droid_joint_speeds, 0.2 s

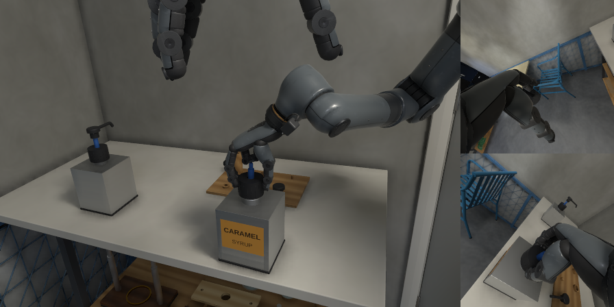R joints 3 35 -24 117 0 -85 64, 526 -279 985, 2 0 -100, 86 -50 2, 47, tips 18 13 124, 26 75 125, 6 76 125, -13 42 58. L joints 68 52 -42 119 57 -100 68, 572 87 1291, 0 0 -100, -100 0 0, 96, tips 17 13 122, 29 -106 123, 6 -107 125, -18 -107 121. Torso joints 796. Base. Camera 620 358 1322, -8 -92 -39, -99 12 -6

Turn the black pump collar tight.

[0.33, -0.63, -0.07, -0.46, -0.69, -0.99, 1.08, 0.67, 0.000, 0.000, 0.000, 0.000, 0.000, 0.000, 0.000, 0.000, 0.000, -0.001, 0.006, -0.005, 0.00, 0.01, 0.00, 0.01, 0.00, 0.00, 0.00, 0.00, 0.000, 0.000, 0.000, 0.000, 0.000, 0.000, 0.000, 0.000, 0.000, 0.000, 0.000, 0.000, 0.000, 0.000, 0.000, 0.00]
